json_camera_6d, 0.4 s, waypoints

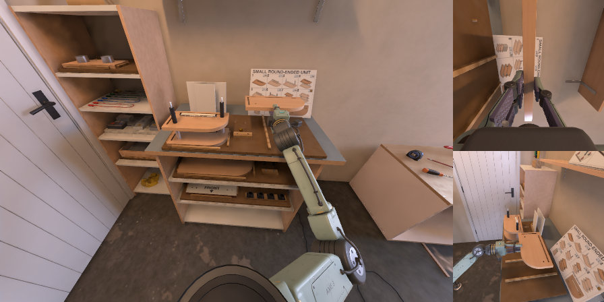R 228 -194 713, 9 -63 77, 0 -77 -63, 18. Base. Head 5 40. Camera 489, 0 -77 -64
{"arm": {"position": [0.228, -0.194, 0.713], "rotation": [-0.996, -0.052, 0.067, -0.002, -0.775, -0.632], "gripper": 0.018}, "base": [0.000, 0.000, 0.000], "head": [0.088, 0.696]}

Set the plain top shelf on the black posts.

{"arm": {"position": [0.113, -0.193, 0.590], "rotation": [-0.997, -0.046, 0.064, -0.008, -0.749, -0.663], "gripper": 0.000}, "base": [0.000, 0.000, 0.000], "head": [0.087, 0.696]}
